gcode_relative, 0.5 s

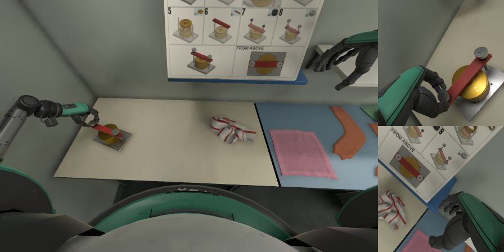R 419 -378 1193, 0 1 -100, 98 18 0, 65, tips 15 7 124, 21 86 126, 4 86 125, -13 87 122, -28 89 109. L 440 490 893, 0 0 -100, -80 60 0, 24, tips 13 -26 125, 24 -65 125, 6 -64 126, -9 -42 56, -22 -42 51. Base. Head 2 55. Camera 79 4 1431, 55 2 -83, 4 -100 0

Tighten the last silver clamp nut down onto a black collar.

T2 G91 G1 X-1.2 Y0.4 Z0.0 A-0.2 B0.0 C52.7 S28.6
T2 M100 (thumb) 0.0 3.0 -0.5
T2 M100 (index) 0.1 -2.0 0.1
T2 M100 (middle) 0.0 -2.3 0.3
